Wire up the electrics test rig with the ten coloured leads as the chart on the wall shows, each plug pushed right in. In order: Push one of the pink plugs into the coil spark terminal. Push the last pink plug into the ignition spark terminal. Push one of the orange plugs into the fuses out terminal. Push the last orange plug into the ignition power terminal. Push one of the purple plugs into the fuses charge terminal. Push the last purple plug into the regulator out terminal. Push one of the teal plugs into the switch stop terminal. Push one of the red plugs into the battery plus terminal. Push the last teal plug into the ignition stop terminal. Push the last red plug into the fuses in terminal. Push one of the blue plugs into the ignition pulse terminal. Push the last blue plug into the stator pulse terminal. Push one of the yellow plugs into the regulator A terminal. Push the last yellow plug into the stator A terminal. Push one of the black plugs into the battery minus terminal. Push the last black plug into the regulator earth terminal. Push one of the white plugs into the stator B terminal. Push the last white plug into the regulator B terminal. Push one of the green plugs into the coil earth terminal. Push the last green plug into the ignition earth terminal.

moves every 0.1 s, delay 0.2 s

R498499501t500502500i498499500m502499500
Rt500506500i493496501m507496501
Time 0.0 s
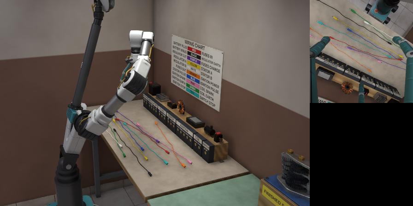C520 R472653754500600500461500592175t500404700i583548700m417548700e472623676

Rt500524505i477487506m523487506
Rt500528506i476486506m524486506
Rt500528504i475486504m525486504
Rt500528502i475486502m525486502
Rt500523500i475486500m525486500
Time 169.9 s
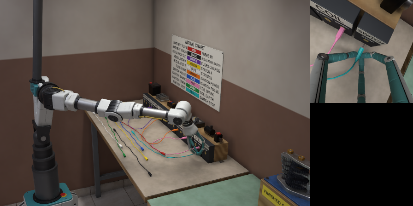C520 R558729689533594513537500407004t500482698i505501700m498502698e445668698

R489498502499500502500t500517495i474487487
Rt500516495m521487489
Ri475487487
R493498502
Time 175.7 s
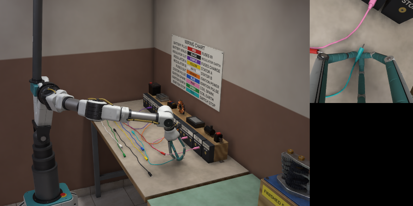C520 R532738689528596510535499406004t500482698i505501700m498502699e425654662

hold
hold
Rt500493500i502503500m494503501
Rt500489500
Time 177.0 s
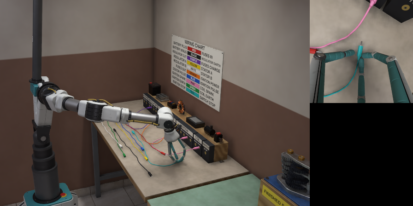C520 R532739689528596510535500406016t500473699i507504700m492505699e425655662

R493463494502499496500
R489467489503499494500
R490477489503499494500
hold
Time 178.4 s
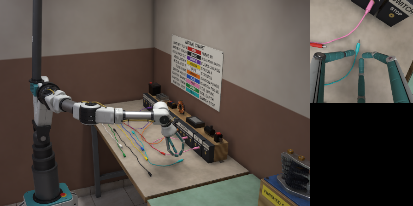C520 R531729686533593514540500408016t500473699i507504700m492505699e419656656

R507524505500481499500
R504523504500488499500
R501519502
R499512501
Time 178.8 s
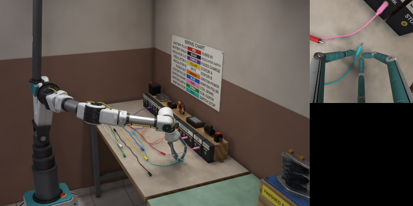C520 R534736688528594521559500419016t500473699i507504700m492505699e424658661

R498505501500499500500
hold
Rm495501503
Rt500500501m493501504
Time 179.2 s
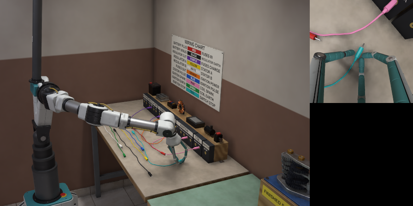C520 R534741689528593523564500423015t500473699i507504700m495504698e425660662

Rm492501504
Rt500504500i495497500m502498501
Rt500506500m503498501
Rt500506500
Rt500505500
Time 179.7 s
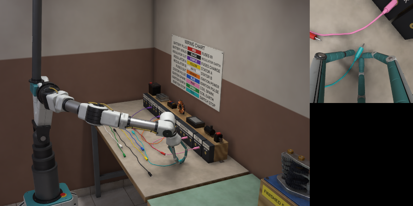C520 R534741689528593523564500423013t500474700i507504700m495503699e425660663

Rt500501500i495498498m501499500
R498502501t500510496i483492492m512492494
Rt500520493i472485485m524486487
Rt500526490i464481479m531482481
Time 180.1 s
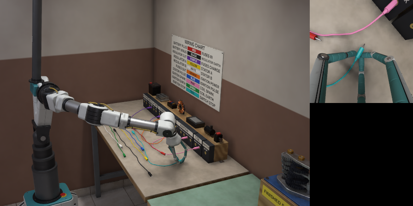C520 R534741689528593523564500423008t500479700i507503701m497502699e425660663

R498495501m531482482
R498486500
R502474500500503500500i466482480
R509462500500506500500t500516495i474486487m522487489
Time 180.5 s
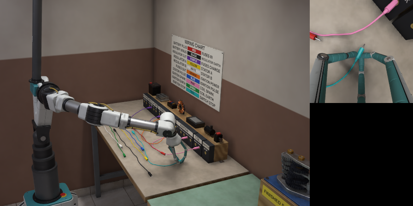C520 R534741689527593523564500423004t500482698i505501700m498501698e425660663

R521459499500512500500i474487487m521487489
R537464497499520500500
R545474497499523500500t500516495
R543486500499520500500
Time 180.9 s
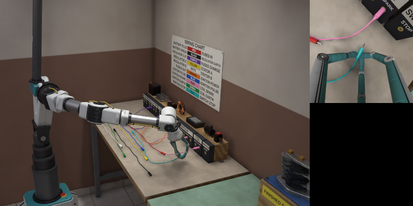C520 R538732689529593522560501420004t500482698i505501700m498502699e427657665

R537496502499515500500t500519494i470484484m526485486
R526502504500510500500t500520493i469484483m527484485
R515503505t500516495i474487487m522487489
Ri474486487e512525539
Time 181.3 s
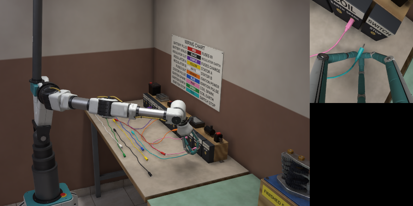C520 R552727687532594515541501409004t500482698i505501700m498502699e438657682

Ri474487487
R494497500499501499500
hold
R493498502
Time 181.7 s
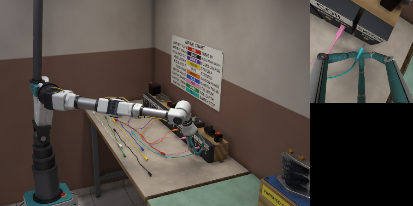C520 R558728688532594513536501407005t500482698i505502700m498502699e445665699

Re500504499
hold
hold
hold
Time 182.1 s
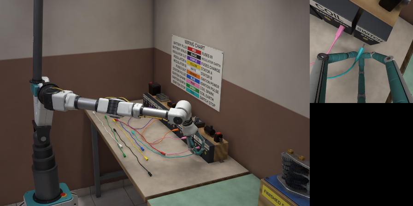C520 R558728688533594513536500407005t500482698i505502700m498502699e445665698

hold
Rt500518494i472485485m524486487
R493498502t500519494i471484484m526485486
Ri470484484
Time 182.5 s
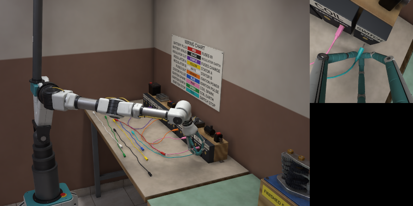C520 R558728688533594513536500407004t500482698i505502700m498502699e445665699

hold
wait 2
R490496502499500501500e498498491
R485496500498500503500t500518494i472485485m524485487e497493486
R481495497498501505500m524486487e496493486
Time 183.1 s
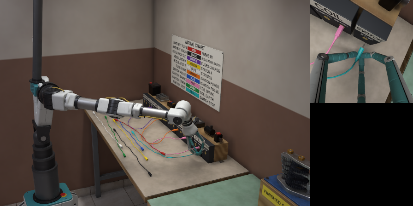C520 R558728688533594513536500407004t500482698i505501700m498502699e445665699

R480495496498501506500t500517495i473486486m523486488e497499494
R484496497
R488497501t500516495i474486487
Rm522487488
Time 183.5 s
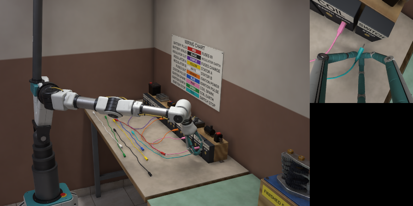C520 R555727686529595511535500406004t500482698i505501700m498502699e444662695

hold
hold
Ri474487487
hold
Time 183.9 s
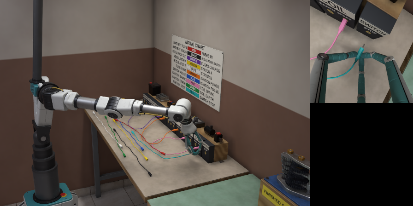C520 R554727686526596510535500406005t500482698i505501700m498502699e444663696

Rm522487489
R496500503500500498500
R499501505501500497500e498501496
R502503506502500495500e498500494
R503502507502500495500e498500495
R504501508502499494500e501509502
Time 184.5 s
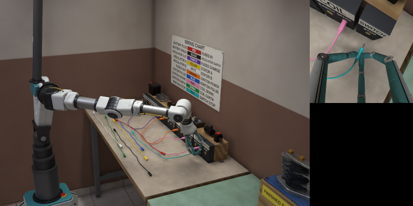C520 R555728687528595511535500406005t500482698i505501700m498502699e444663696

R504502508502499495500e503522514
R504504507502499495500e500513504
R502505505501500495500e498503493
R500502505501500496500e496497489
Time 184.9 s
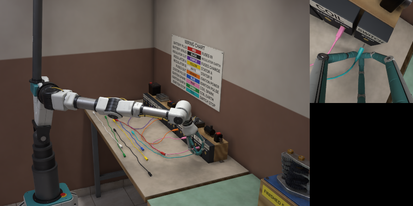C520 R559729689533593513536500407005t500482698i505501700m498502699e444663696

R498498505e498503497
R497498506
hold
hold
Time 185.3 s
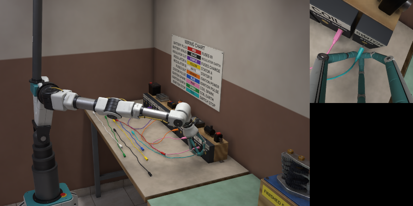C520 R561730690536592514536500407005t500482698i505501700m498502699e444663694

Rt500517494i473486486m524486487
Rt500516495i475487487m522487488
hold
Rt500517494i473486486m524486487
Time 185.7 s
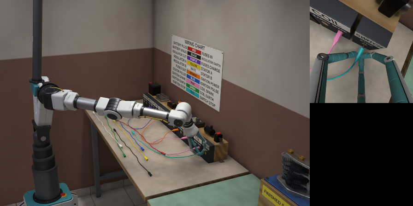C520 R561730690537592514536500407004t500482698i505502700m498502699e444664695

Rt500517495i474486487m523487488
R492498502t500516495i475487487m522487488
Rt500518494i472485485m525485486
Rt500517495i474486487m523487488
